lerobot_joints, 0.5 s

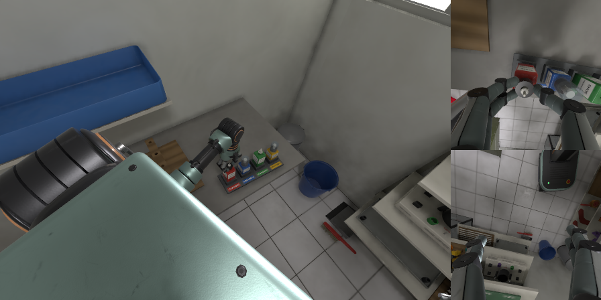R joints -6 77 124 76 -92 -57, 375 -404 368, 0 0 -100, 0 100 0, 126, tips 0 -75 146, 12 74 147, -12 74 147. L joints 5 12 94 12 -98 167, 446 304 148, 1 0 -100, 97 -24 0, 21, tips 0 19 145, 12 -19 146, -12 -19 146. Torso joints 924. Base. Head 40 55. Camera 108 45 875, 44 37 -82, 64 -77 0
{"right_j1.pos": -5.8, "right_j2.pos": 76.6, "right_j3.pos": 123.6, "right_j4.pos": 75.7, "right_j5.pos": -92.5, "right_j6.pos": -57.4, "right_grip.pos": 100, "right_thumb_x.pos": 0.0, "right_thumb_y.pos": -74.9, "right_thumb_z.pos": 145.6, "right_index_x.pos": 11.5, "right_index_y.pos": 73.7, "right_index_z.pos": 146.7, "right_middle_x.pos": -11.5, "right_middle_y.pos": 73.7, "right_middle_z.pos": 146.7, "left_j1.pos": 4.8, "left_j2.pos": 11.7, "left_j3.pos": 94.1, "left_j4.pos": 11.6, "left_j5.pos": -98.4, "left_j6.pos": 166.7, "left_grip.pos": 17, "left_thumb_x.pos": 0.0, "left_thumb_y.pos": 19.3, "left_thumb_z.pos": 144.6, "left_index_x.pos": 11.5, "left_index_y.pos": -18.7, "left_index_z.pos": 145.6, "left_middle_x.pos": -11.5, "left_middle_y.pos": -19.2, "left_middle_z.pos": 146.3, "t1.pos": 924.1, "forward.pos": 0.0, "left.pos": 0.0, "turn_left.pos": 0.0, "pan.pos": 39.9, "tilt.pos": 55.1}

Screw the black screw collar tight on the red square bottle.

{"right_j1.pos": -5.8, "right_j2.pos": 76.7, "right_j3.pos": 123.7, "right_j4.pos": 75.7, "right_j5.pos": -92.4, "right_j6.pos": -57.3, "right_grip.pos": 100, "right_thumb_x.pos": 0.0, "right_thumb_y.pos": -74.9, "right_thumb_z.pos": 145.6, "right_index_x.pos": 11.5, "right_index_y.pos": 73.6, "right_index_z.pos": 146.8, "right_middle_x.pos": -11.5, "right_middle_y.pos": 73.6, "right_middle_z.pos": 146.8, "left_j1.pos": 4.9, "left_j2.pos": 11.6, "left_j3.pos": 93.8, "left_j4.pos": 11.6, "left_j5.pos": -98.7, "left_j6.pos": 108.2, "left_grip.pos": 5, "left_thumb_x.pos": 0.0, "left_thumb_y.pos": 5.9, "left_thumb_z.pos": 139.8, "left_index_x.pos": 11.5, "left_index_y.pos": -8.8, "left_index_z.pos": 143.1, "left_middle_x.pos": -11.5, "left_middle_y.pos": -6.8, "left_middle_z.pos": 142.5, "t1.pos": 924.2, "forward.pos": 0.0, "left.pos": 0.0, "turn_left.pos": 0.0, "pan.pos": 39.8, "tilt.pos": 55.1}
